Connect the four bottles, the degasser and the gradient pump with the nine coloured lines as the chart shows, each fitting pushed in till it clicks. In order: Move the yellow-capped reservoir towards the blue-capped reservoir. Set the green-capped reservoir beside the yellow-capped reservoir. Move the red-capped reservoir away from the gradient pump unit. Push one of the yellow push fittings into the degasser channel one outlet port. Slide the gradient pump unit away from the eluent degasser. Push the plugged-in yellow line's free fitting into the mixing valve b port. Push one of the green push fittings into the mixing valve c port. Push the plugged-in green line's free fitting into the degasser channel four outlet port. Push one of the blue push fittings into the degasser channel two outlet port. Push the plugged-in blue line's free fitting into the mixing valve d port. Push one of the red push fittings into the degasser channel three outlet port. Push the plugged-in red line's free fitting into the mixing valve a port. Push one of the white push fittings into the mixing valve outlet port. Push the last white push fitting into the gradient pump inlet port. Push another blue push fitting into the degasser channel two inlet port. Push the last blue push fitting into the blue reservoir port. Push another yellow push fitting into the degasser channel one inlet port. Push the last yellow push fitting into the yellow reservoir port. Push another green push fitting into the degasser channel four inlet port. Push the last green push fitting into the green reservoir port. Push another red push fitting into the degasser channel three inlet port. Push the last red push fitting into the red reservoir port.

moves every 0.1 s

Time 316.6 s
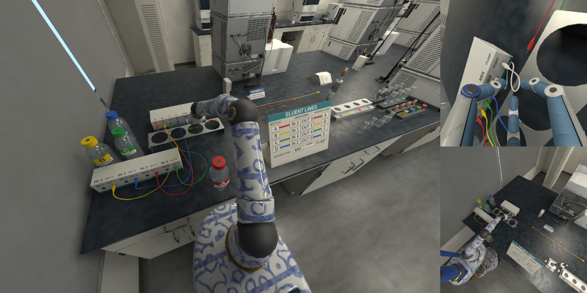C549 R459651440482575564520566428029t500477647i519511646m480511646e515568342

R500495500e502496501
R500487500e502488501
R500480500e501480500
R500474500e500476499
R500472500e501476499
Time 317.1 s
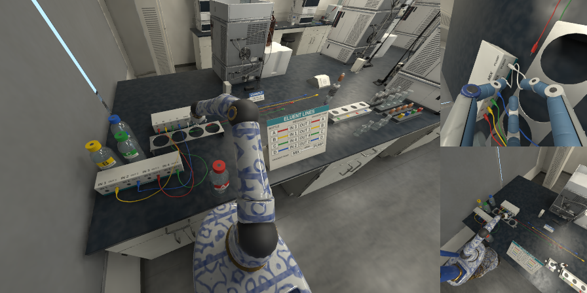C549 R459650440482575564520566428029t500477647i519511646m480511646e515569342

R500474500e501477499
R500478500e500478500
R500480500e500478500
R500484500e499480501
R500491500e499488501
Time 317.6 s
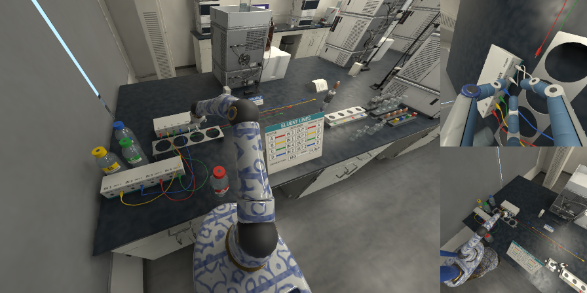C549 R459651440482575564520566428029t500477647i519511646m480511646e515569342

hold
hold
hold
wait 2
B500498500
B499492500
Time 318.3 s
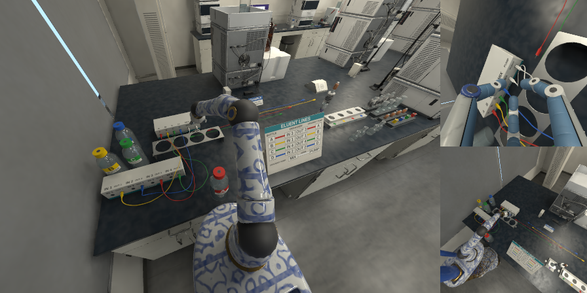C549 R459651440482575564520566428029t500477647i519511646m480511646e515568342

B499484500
B499477500
B498471500
B497465500
B497458500
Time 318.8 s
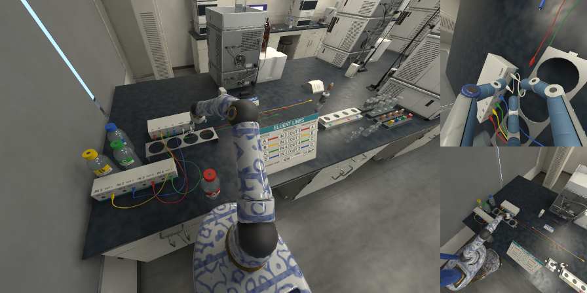C549 R459651440482575564520566428029t500477647i519511646m480511646e515568342

B497453500
B496449500
B496446500
B496443501
B496441501
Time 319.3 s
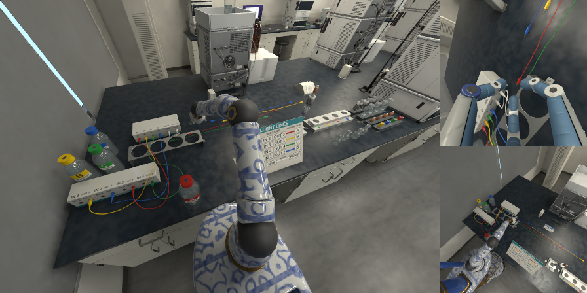C549 R459651440482575564520566428029t500477647i519511646m480511646e515568342

B496440500
B496440500
B496442500
B496444500
B496448500
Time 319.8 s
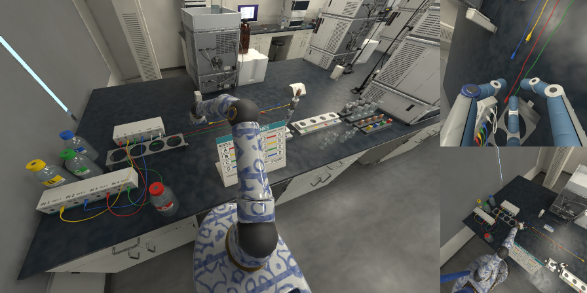C549 R459651440482575564520566428029t500477647i519511646m480511646e515568342

B496451500
B497455500
B498461500
B498467500
B498474500
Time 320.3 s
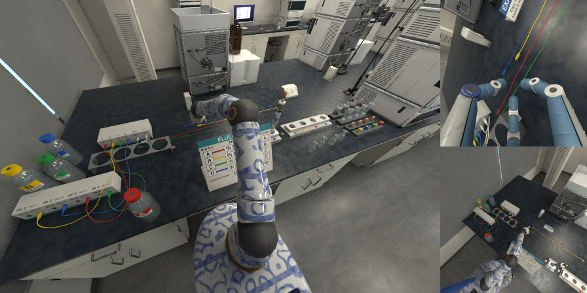C549 R459651440482575564520566428029t500477647i519511646m480511646e516568342

B498480500
B499488500
B500495500
B504498500
B510498500
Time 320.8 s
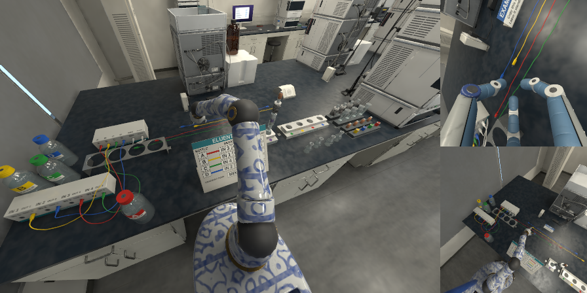C549 R459651441482575564520566428029t500477647i519511646m480511646e515568342

B517498500
B524497500
B529495500
B534494499
B538494499
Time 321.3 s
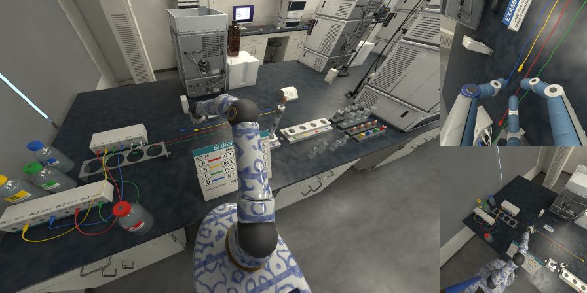C549 R459651440482575564520566428029t500477647i519511646m480511646e515568342

B540494500
B540494500
B540494499
B538494499
B534494499
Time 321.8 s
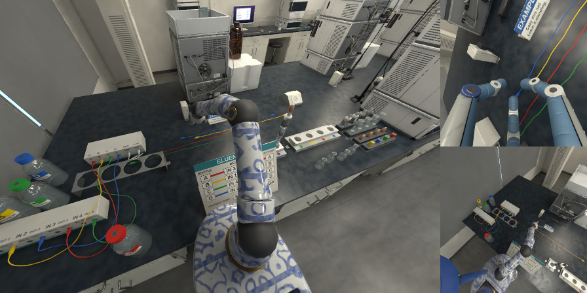C549 R459651440482575564520566428029t500477647i519511646m480511646e515568342

B529495500
B524496500
B517497500
B510498500
hold
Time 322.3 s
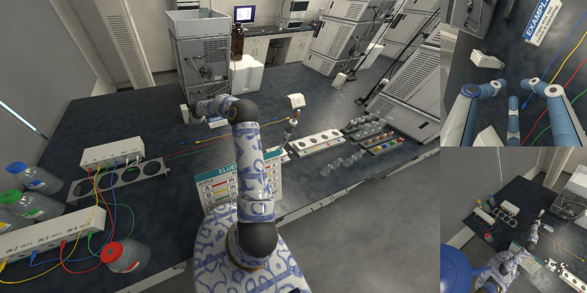C549 R459651440482575564520566428029t500477647i519511646m480511646e515568342

hold
hold
hold
R497504491500499500500
R493509481500497500500
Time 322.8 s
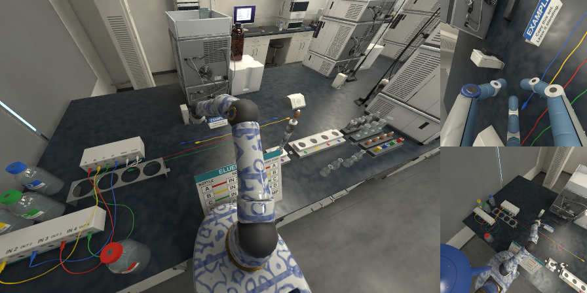C549 R458652439482575564520566428029t500477647i519511646m480511646e515567341

R488514471500491500500
R486519465500485500500
R486522462501479500500
R487523464501474500500
R490523474500470500500e494501499
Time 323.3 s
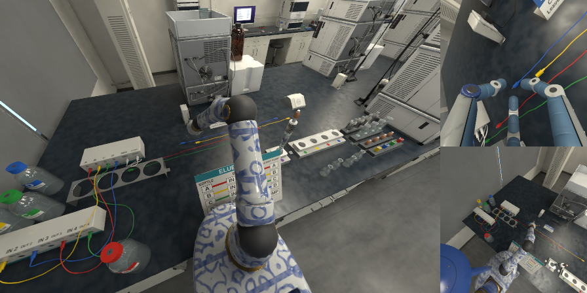C549 R451661422464574556541567438029t500477647i519511646m480511646e512562337

R495521488500469500500e489508505
R494518501500468500500e488519512
R494519511500468500500
R492526517499474500500
R488530519500483500500
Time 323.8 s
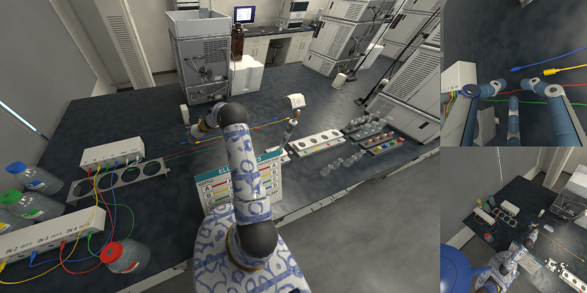C549 R447672421440575529567567468029t500477647i519511646m480511646e506574344

R487530515501491500500
R490525510501497501500
R493518506
R495511504
R497505502
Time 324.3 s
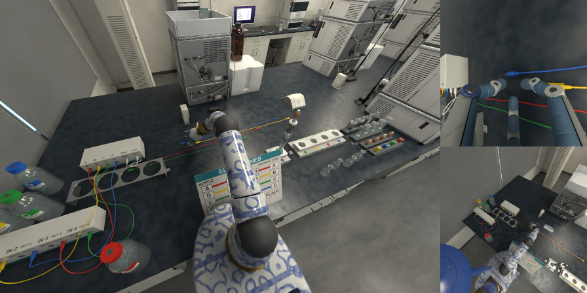C549 R442684426437574523570567474029t500477647i519511646m480511646e503588350

hold
hold
hold
hold
R492500503
R483501507500499500500
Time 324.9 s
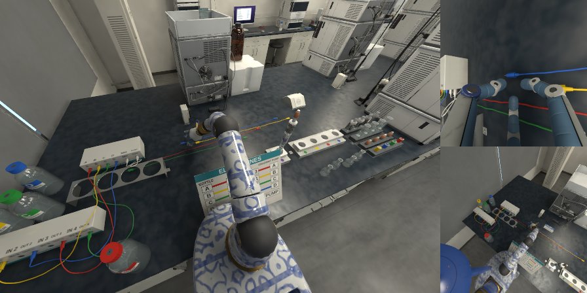C549 R440685427437574524569567474029t500477647i519511646m480511646e502589350

R475506511500497500500
R473510511500494500500
R480514508500494500500
R489517504500495500500
R496516502
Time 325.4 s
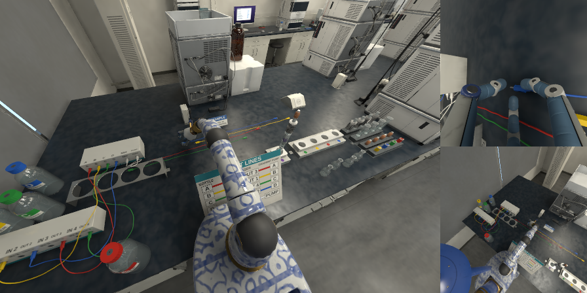C549 R430691430436575517572566480029t500477647i519511646m480511646e494606351

R499512501
R500507501
R500505500
R500503500
R500501500
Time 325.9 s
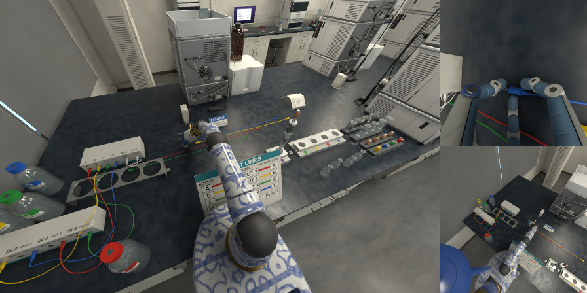C549 R429695431436575517572567480029t500477647i519511646m480510646e494611352

Rm500501501
Rt500503500i498500501m502500501
Rt500504499i497499499m503499499
R500501500t500512495i486493494m513493494
Rt500519491i477487486m523488487
Rm520489488
Rt500509496i486493492m514493492
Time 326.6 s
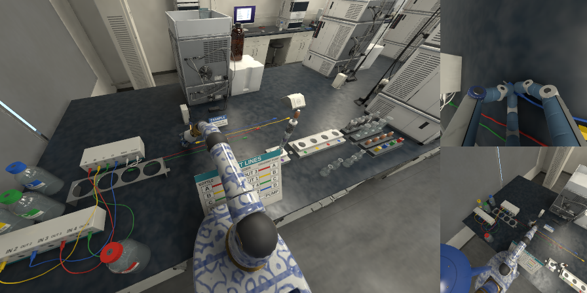C549 R429695431436575517572567480003t500493640i510503642m489503642e494611352

R500500500m514495492
Rt500505498i485494491m515494491
R500501500t500505497i484494490m516494490
Rt500506496i483493489m517493489
R500501500t500507496i482493489m518493489
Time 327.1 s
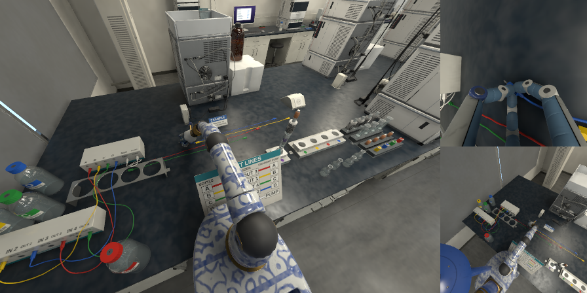C549 R429695431436575517572567480002t500494641i510503642m489503643e494611352

Rt500507496i481492488m519492488
R500501500t500508496i480492487m520492487
Rt500508495i480492486m521492486
Rt500509494i479491484m522491484
Rt500510494i478491484
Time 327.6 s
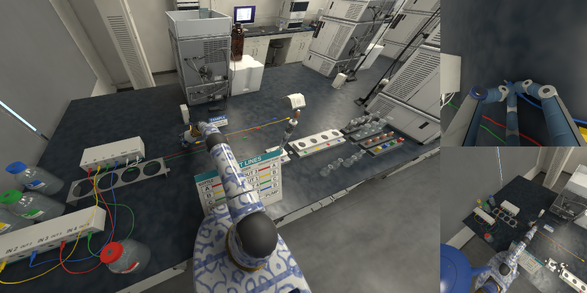C549 R429696431436575517572567480002t500494641i510502643m489502643e494612352

Rt500510493i477490483m523490483
Rt500511493i476490482m524490482
Rt500511492i476489481m525490481
Rt500512492i475489480m526489480
R500499500i474488479m526489479
R501492500501501501500t500513491i473488478m527488478
R502484500501502502500i473488477m528488477
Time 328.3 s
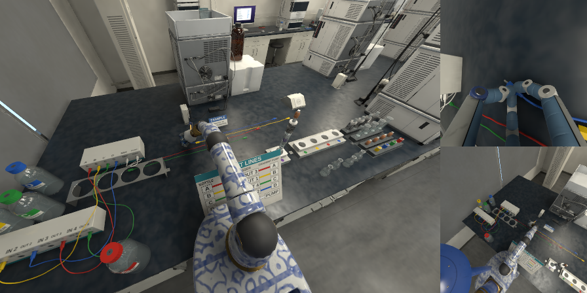C549 R429694431435574519571568480001t500495640i510502643m489502643e495610351

R503473500501503503500t500514490i472487476m529487476
R504466501501503503500i471487475m529487475
R507460502501504504500
R510455503501506505500
R514448504502507507500e522457493
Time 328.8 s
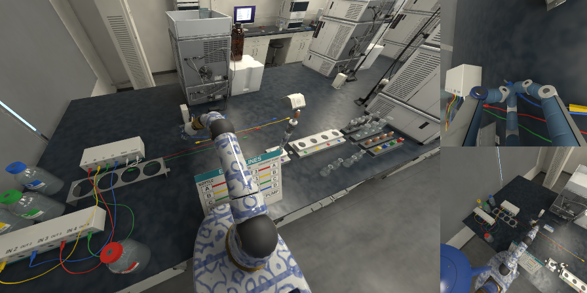C549 R433674432432568526564573476001t500496640i510502643m489502643e499592350

R518442505503509508500
R523436507504511510500
R524432507504512512500
R526429508504513513500
R528427508504514513500
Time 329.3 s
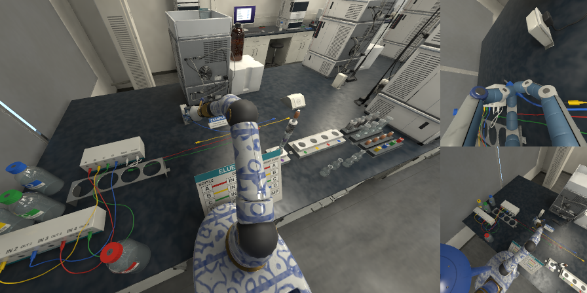C549 R445638437428551547541586470001t500496639i510502643m489502643e514568342

R529426508504515514500
R529426509504515516500
R527428509504514516500
R526431508504514516500e516477476
R524432507504514516500e513480477
